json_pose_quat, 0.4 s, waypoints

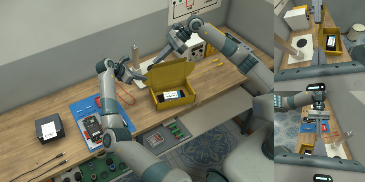R 733 -81 241, 21 71 -67, 96 -27 1, 0. L 752 -17 148, -6 -74 -67, -100 9 -1, 2. Base. Camera -54 480 1081, 59 -33 -74, -54 -84 -6
{"right": {"position": [0.733, -0.081, 0.241], "rotation": [0.242, -0.727, -0.552, -0.328], "gripper": 0.000}, "left": {"position": [0.752, -0.017, 0.148], "rotation": [0.298, 0.613, -0.676, 0.279], "gripper": 0.002}, "base": [0.000, 0.000, 0.000]}

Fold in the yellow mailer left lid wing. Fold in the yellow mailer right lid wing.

{"right": {"position": [0.702, -0.073, 0.201], "rotation": [0.238, -0.739, -0.538, -0.328]}, "left": {"position": [0.755, -0.017, 0.147], "rotation": [0.301, 0.621, -0.669, 0.278], "gripper": 0.000}}
